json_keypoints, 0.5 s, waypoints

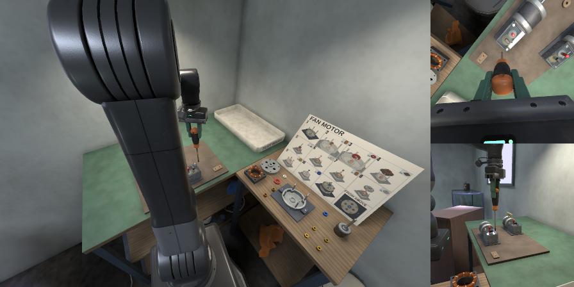R 442 -134 1113, 0 -1 -100, 50 87 -1, 31. Camera -90 -29 1528, 71 -26 -66, -35 -94 0
{"arm": {"points": [441.3, -132.2, 1233.5, 429.0, -156.0, 1113.8, 454.4, -111.7, 1113.2]}}

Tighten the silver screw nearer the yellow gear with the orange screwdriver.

{"arm": {"points": [446.0, -118.2, 1232.7, 442.6, -128.5, 1112.8, 449.4, -109.6, 1112.7]}}
